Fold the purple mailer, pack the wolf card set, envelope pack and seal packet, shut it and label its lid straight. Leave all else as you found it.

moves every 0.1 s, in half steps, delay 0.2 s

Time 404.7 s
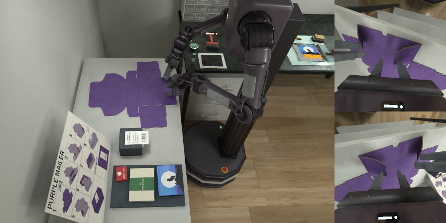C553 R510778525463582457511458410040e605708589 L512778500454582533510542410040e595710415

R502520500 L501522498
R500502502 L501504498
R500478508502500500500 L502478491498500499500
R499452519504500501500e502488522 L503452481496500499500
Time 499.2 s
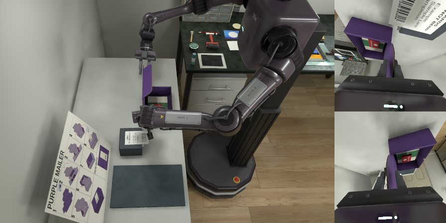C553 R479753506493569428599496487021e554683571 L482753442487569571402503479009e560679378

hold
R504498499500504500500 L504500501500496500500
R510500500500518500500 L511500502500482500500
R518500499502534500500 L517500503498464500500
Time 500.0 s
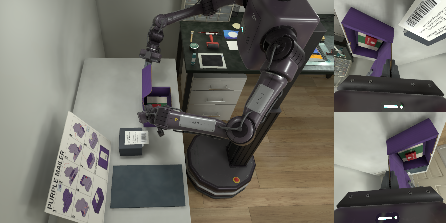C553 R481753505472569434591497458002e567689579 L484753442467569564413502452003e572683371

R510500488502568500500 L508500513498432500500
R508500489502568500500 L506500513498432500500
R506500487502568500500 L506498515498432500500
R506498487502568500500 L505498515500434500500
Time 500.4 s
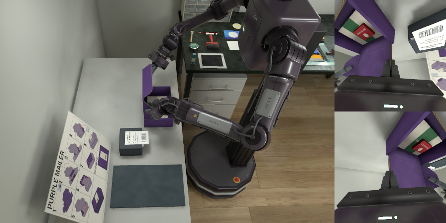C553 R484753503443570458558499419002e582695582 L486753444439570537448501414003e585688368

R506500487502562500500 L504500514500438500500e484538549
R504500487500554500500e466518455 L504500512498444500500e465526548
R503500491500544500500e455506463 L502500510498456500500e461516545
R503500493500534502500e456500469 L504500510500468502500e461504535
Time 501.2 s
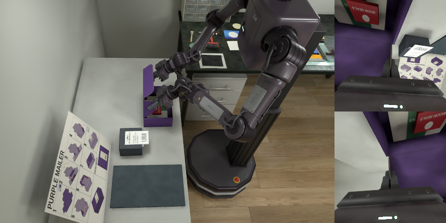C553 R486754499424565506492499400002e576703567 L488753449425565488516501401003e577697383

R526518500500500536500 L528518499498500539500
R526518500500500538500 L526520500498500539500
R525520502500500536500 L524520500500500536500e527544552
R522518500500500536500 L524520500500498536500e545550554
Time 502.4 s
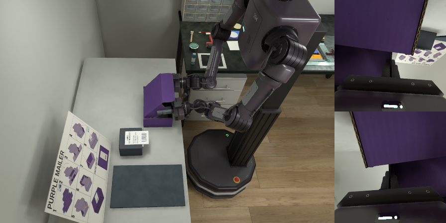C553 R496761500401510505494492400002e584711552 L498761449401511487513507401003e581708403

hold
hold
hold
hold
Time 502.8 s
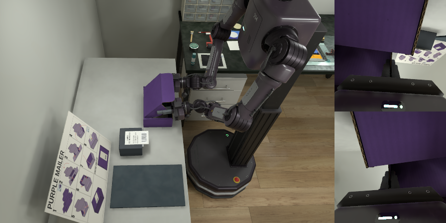C553 R496761500401510504495493400012e583711552 L498761449401510487513507401003e581708403

hold
hold
R527494502502498500500e518502513
R570490505506492499500e552504536
R589484514509482494500e568492570
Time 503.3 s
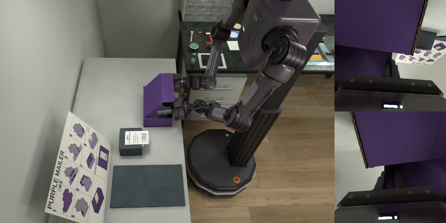C553 R496761500401511505494493400025e583711552 L498761449401510487513507401003e581709403

R577472526510476486500e553466603
R552462534509470478500e522438624
R530458536508468472500e495414631
R515446528507468468474e479396621
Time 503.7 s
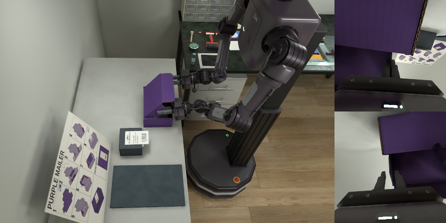C553 R512758503402516494506499400025e595708567 L499761449401510487513507401003e581709403

R504432512509466468500
R499420492509464470500
R496414476510464472500
R494432452510472476500
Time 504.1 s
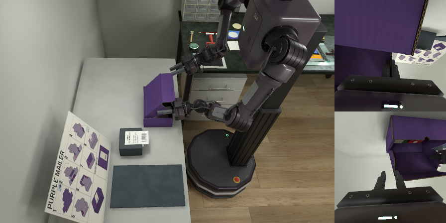C553 R516746508412539473530501405025e593687593 L499761449401510487514507401003e582709403

R490466423509484480500
R484490401508490485500
R483496393508492489500e437564437
R488510403507494491500e443560432
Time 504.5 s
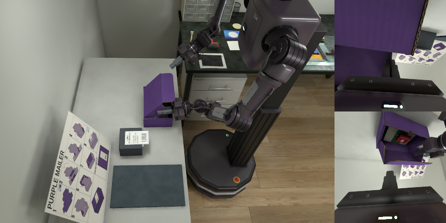C553 R514733498427556460548500412000e586675599 L499761449401510487514507401003e582709403

R495534422505494491500e459552436
R502544449503496493500
R504534477
R506520497 L502502500502500500523
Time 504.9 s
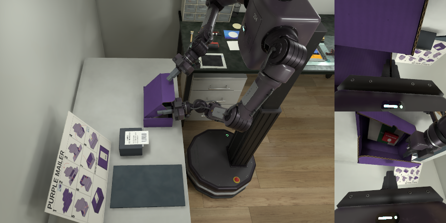C553 R511736478434563459553500415000e575688585 L499761449401510487514507401003e582709403

R504508501
R502502502
hold
hold
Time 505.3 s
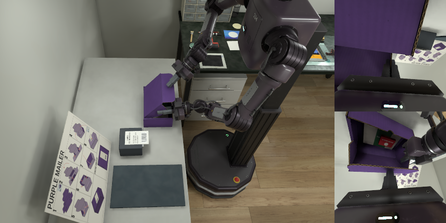C553 R511741475435564459553500415000e574691582 L499761449401510487514507401003e582709404

hold
hold
hold
L520496501498502500500e515502490
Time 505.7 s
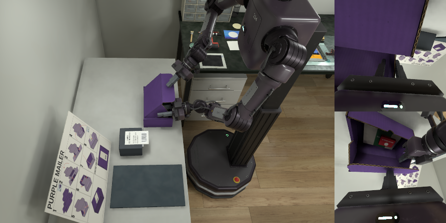C553 R511741475435564459553500415000e574691582 L499761449401511487514508401026e582709403

L551492500494508499500e543508475
L573490500492510499500e561508466
L579486499492510501500e566506467
L563494476494512491500e559488440
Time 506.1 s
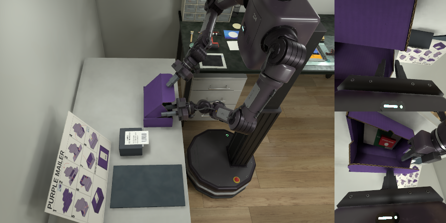C553 R511741475435564459553500415000e574691582 L505760449401511491510505401026e586709400

L534504436496516474500e552456392
R502504498 L504508414498516464525e530430372
R508514497498500502500 L485506417500516460500e504416384
R514522498 L460504442497514458500e479416410
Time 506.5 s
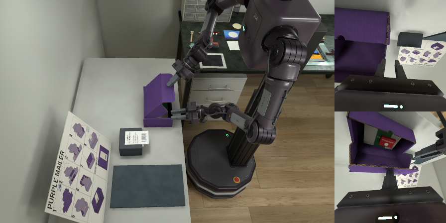C553 R512741475435564459553500415000e574691582 L516760441403524500500500400026e599706385

R517526503500500502500 L436504470495512456500
R519528503 L423502488495510458500e450444464
R515526504498500502500 L424500494496506460500e446460480
R513522504497500505500 L425498498496506462500
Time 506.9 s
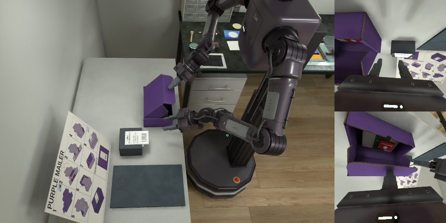C553 R514746475434563459553500415000e575692582 L505761430415553508490500400051e596689366

R515522504497500505500 L427500500496508462500
R515522504497500505500 L429500499496506462500
R512522502497500507500 L434506519500504460500
R511520502 L442514552505502457500
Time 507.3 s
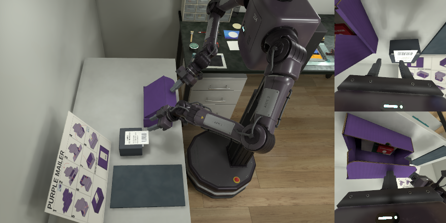C553 R517751475433560457554500416000e577694581 L488761429433574509486500401051e585684365

R509518503499500504500 L457522586509498458500
R507516503497500505500 L473526610514494461500e406516622
R506510501 L483526618516494463500
R504504501 L484524612515494467500
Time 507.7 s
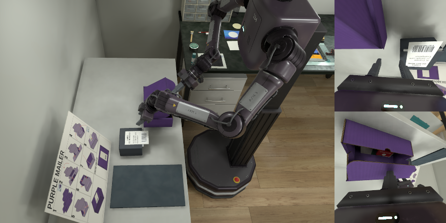C553 R519755475430557456554501416000e579695580 L476765442458590514488510401051e567690382

R502504502 L494532602514492471500
R500508500497502505500 L512550587512494476500
R498512500495502509500 L524554563509496482500
R493514497493500509500 L525530528
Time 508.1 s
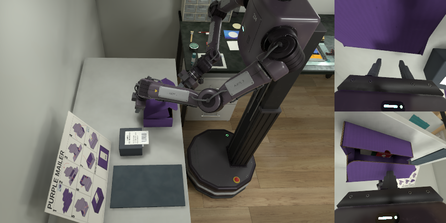C553 R519756475430555455554500416000e580696580 L473772466480595523497523403051e552689409

R487516496494500511500e492506489 L517506503500498498500
R485516496496500511500
R483514497495500509500
R486512498493500509500 L508500497
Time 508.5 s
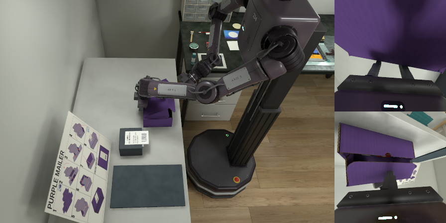C553 R517760475426548453553500415000e580698578 L476778473485596525501526403051e550689420

R488514500494500511500
R494518499493502509500 L508500497500502500500
R498520500495502509500
R500522500495502509500
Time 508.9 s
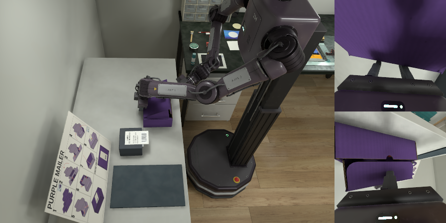C553 R515763475423540450554500416000e580700575 L476778473485596525501526403051e550689420

R500522500495502507500
R502520500495502507500
R502516502497500507500
hold
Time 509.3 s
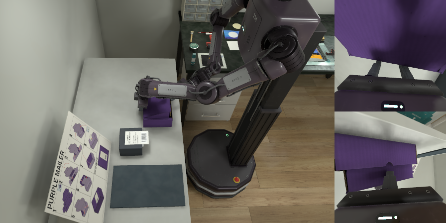C553 R517768475420533449554500416000e583703572 L476778473485596525501526403051e550689419

R500500500
R512498500
R520496501500502500500
R516496499
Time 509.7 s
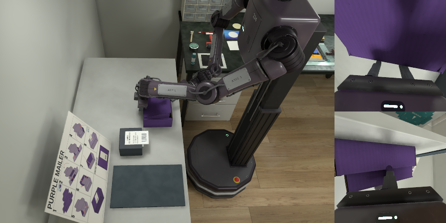C553 R518769475420531449554500416000e584704570 L476778473485596525501526403051e550689419

hold
hold
hold
hold
R502498500
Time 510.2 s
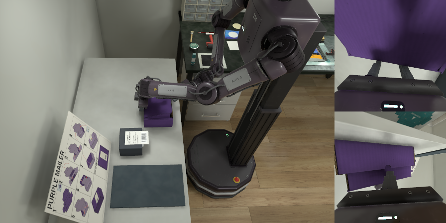C553 R520769475420531449553500415000e585704570 L477778472486596525500526403051e550689419

R504498499 L506496497
R504498499
R504498497
hold
hold
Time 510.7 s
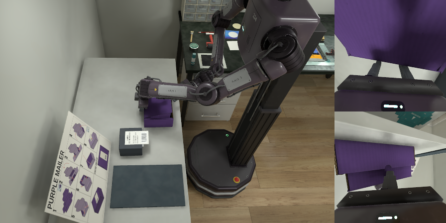C553 R520769475420531449553500415000e585704571 L477778472486596525500526403051e551689418

R508464501508498489500
R511432502516498475500e474456555
R492434503519496469500
R471456499521496468500 L501492496
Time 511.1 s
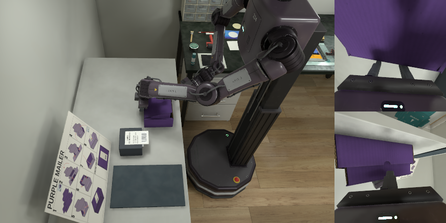C553 R521764475422538450554500416000e585703573 L477778472486596525500526403051e551689418

R446484494521498468500 L486460476497498507500
R434508494520500472500 L472428452493498517500
R459526498514500484500 L482432424488500526500
R498536498 L501452403483504533500
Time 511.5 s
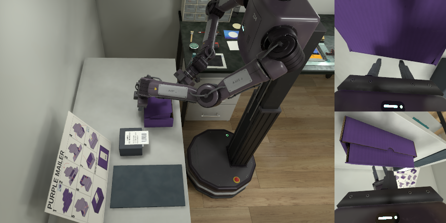C553 R513757475435562457555500417000e576694580 L474772469481595523500524403051e551689416

R516538499500500498500 L511460393482504539500e557500377
R516534499 L517460392484504541500e563484378
R512534500 L523470405496494537500
R506532501 L530482424515482530480
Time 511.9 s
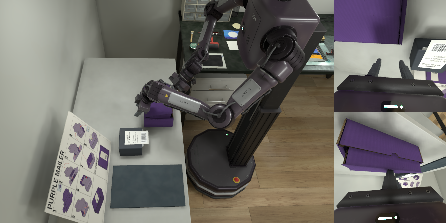C553 R511764475438567459555500417000e574695577 L474761448457589513493511401051e560691392

R504528501 L536492446528474522500
R504524501 L535496464533472515500
R502514502 L533500477536472510500
R501502504 L531502481538472510500
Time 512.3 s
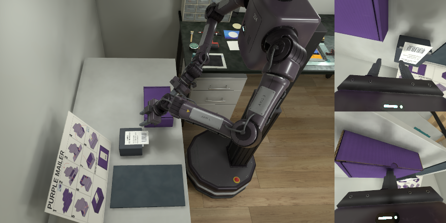C553 R512771475438567459555500417000e575697575 L480758433439578515505522403051e578687372

R489474522504492497500e486474525 L533504480538472508500
R476440542507484493500e478446552 L531502481538472508500
R458434566509474491500e476430563 L532502483538472508500
R445454588512464488500 L532502485536472508500e539496488
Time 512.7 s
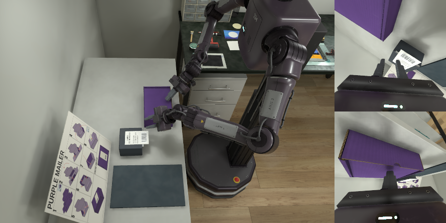C553 R510768478441569458559501419000e574696577 L487758428430568522522550416031e590687365

R442468603516460483500 L532502483536472508500
R444470602516462483500 L531502481538474508500
R463476571510474488500 L533502478538474508500
R486486527 L533502478538472508500
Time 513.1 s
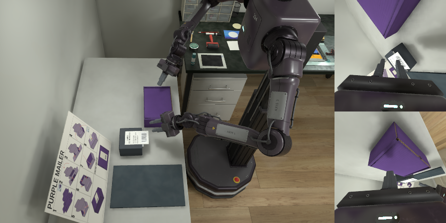C553 R499759497460578452578501437000e569680588 L494759424422557524535572440031e600686362

L533502478536472508500
R502498500 L533504478536472508500
L527508479536472512500
L519514481537474514500
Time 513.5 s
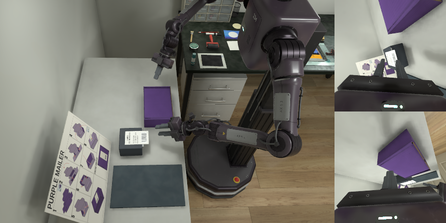C553 R495757503467581451582500443000e566675590 L501760419414546521539587471031e608686362

L496528486528480524500
L468544493518488534500e486574575
L472536501508494525500
L488512502502498510500
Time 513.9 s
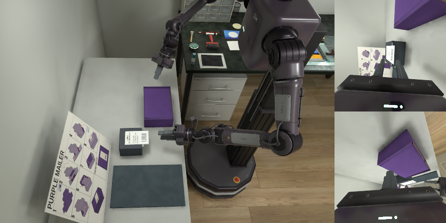C553 R495757503466581452582500443000e566675590 L502765415405528515528596499031e614694369

hold
hold
hold
hold
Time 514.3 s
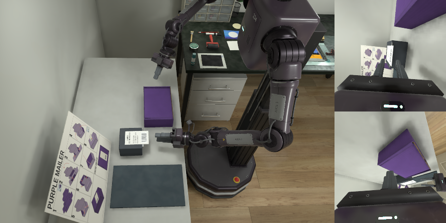C553 R495757503467581451582500443000e566675590 L498768415403520514521598502031e612701377

L500500502
R500500502
hold
hold
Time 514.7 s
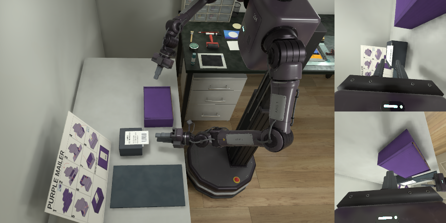C553 R495757503467581452582500443000e566675590 L499768416403520514521598501031e612701377

hold
L482504503
L461508506
R500500500 L453510508
L457510507
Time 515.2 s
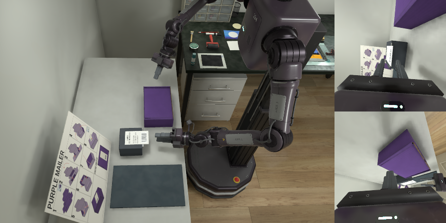C553 R495757503466581451582500443000e566675590 L497769416403520514521598501031e611702378

L466506503
L478502502
L490498502
hold
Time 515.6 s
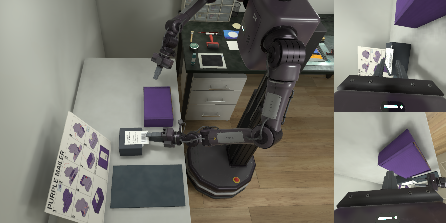C553 R495757503467581451582500443000e566676590 L487771417403520514521598501031e605705383

hold
L502500500500500500469
hold
L502498500
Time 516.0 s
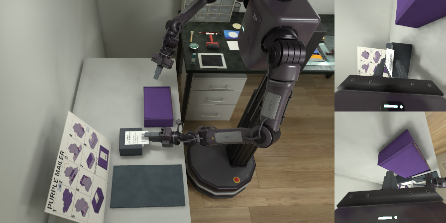C553 R495757503466581452582500443000e566675590 L486771418403520514521598501031e604705384

hold
hold
hold
hold
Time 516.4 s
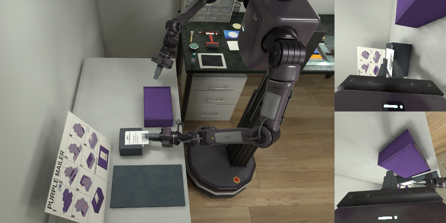C553 R495757503467581451582500443000e566675590 L486771418403520514521598501008e604705384

L504502499500500500500
hold
L504494499
L510480500
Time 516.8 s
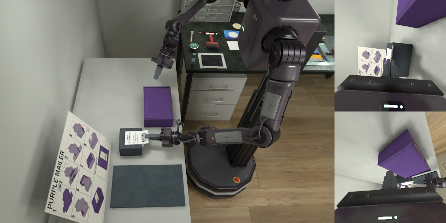C553 R495757503467581451582500443000e566676590 L486771418403519514520598502000e604705384

L532452507e523476464
L557428515e536464450
L575428524e545464454
L576444532e542474469
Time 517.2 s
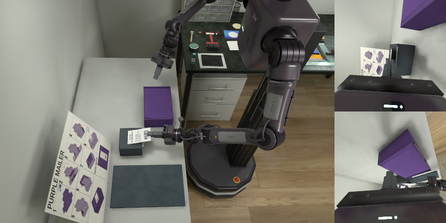C553 R495757503467581451582500443000e566675590 L490764419403520514521598501000e606703380

L548468523
L515488508
hold
hold
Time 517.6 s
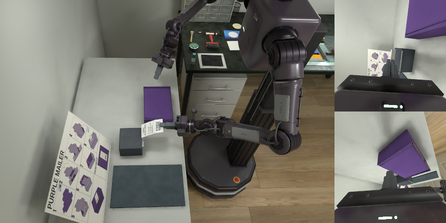C553 R495757503466581451582500443000e566676590 L503754423403520514521598501000e615697372

L506498539
L515496581
L518496596
L516498597e494536554
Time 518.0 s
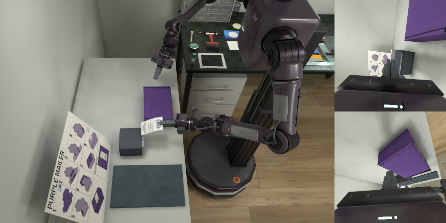C553 R495757503467581452582500443000e566676590 L503754429403520515521598502000e615698374

L513498595e491534556
L513496593e493534560
L515496591e496532563
L517498591e497528567
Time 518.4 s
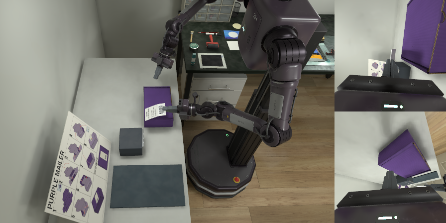C553 R495757503466581451582500443000e566675590 L506754450403520514520598501000e615706385

L517498592e495524570
R503500495 L512504589e491522572
R499502470500498500500 L498524573
R493504442502496500500 L486542551
